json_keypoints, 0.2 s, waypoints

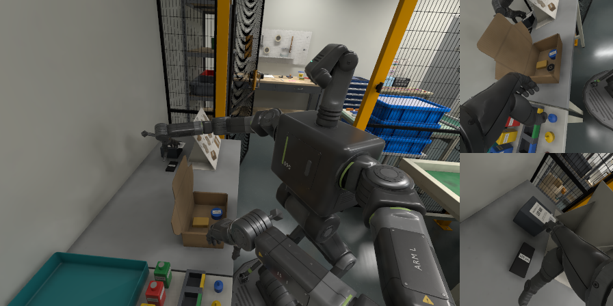R 396 -675 893, 1 0 -100, -45 -89 0, 96, tips 15 -36 107, 21 129 107, 4 130 108, -13 128 107, -30 124 85. L 335 59 962, 0 0 -100, -17 99 0, 53, tips 15 -13 125, 21 -80 125, 4 -81 126, -13 -82 122, -28 -84 109. Base. Camera 520 419 1523, -37 -78 -49, -91 40 5
{"right": {"points": [395.5, -675.1, 1013.0, 422.0, -623.4, 893.0, 370.2, -727.3, 892.9], "thumb": [15.2, -36.0, 106.7], "index": [20.9, 129.4, 107.2], "middle": [3.8, 129.7, 108.4], "ring": [-12.6, 128.3, 106.6], "little": [-30.4, 124.1, 84.6]}, "left": {"points": [335.3, 58.8, 1081.6, 329.2, 95.2, 961.7, 341.5, 23.7, 961.4], "thumb": [15.4, -12.9, 124.5], "index": [21.1, -80.3, 125.5], "middle": [3.8, -80.6, 125.7], "ring": [-12.8, -81.6, 122.1], "little": [-27.7, -83.7, 109.3]}, "base": [0.0, 0.0, 0.000]}

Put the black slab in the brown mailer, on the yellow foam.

{"right": {"points": [395.1, -675.9, 1010.4, 421.6, -624.3, 890.4, 369.8, -728.1, 890.4], "thumb": [15.1, -28.5, 113.7], "index": [20.9, 120.9, 114.8], "middle": [3.8, 120.6, 116.5], "ring": [-12.6, 119.1, 114.2], "little": [-28.4, 115.4, 93.8]}, "left": {"points": [335.1, 58.9, 1081.6, 329.1, 95.4, 961.8, 341.4, 23.5, 961.4], "thumb": [15.3, -13.1, 124.5], "index": [21.1, -80.5, 125.5], "middle": [3.8, -80.4, 125.7], "ring": [-12.7, -81.3, 122.1]}, "base": [0.0, -0.1, 0.000]}
